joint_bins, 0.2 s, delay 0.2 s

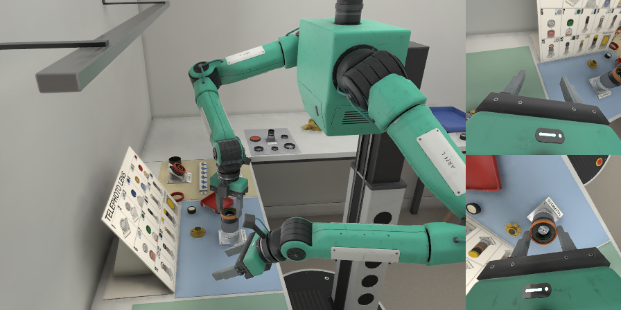R joints 76 1 -113 97 -108 70 -135, 408 102 110, 0 0 -100, -84 54 0, 57. L joints -34 47 8 122 -125 30 -14, 444 376 149, 74 -35 -57, -42 -91 0, 75. Torso joints 817. Base. Camera 482 1045 776, -8 -89 -44, -100 10 -1

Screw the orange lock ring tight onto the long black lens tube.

127 128 127 127 127 127 128 108 128 128 128 128 128 128 128 173 128 128 128 128
